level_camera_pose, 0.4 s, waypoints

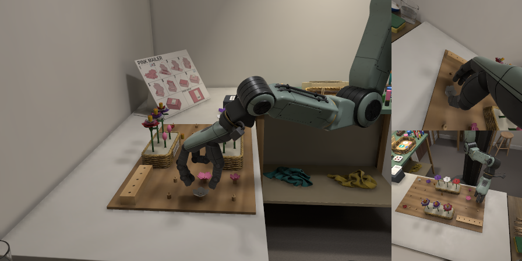R -5 415 783, -4 100 2, -92 -5 39, 43, tips 19 25 148, 31 87 150, 8 87 150, -14 48 79. Base. Camera 1261, -1 34 94, 100 4 0
R499604446496600502408495539043t500500500i500500500m500500500r500500500 B500500500

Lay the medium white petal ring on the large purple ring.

R499607446495600502408495538044t500499500r500500501
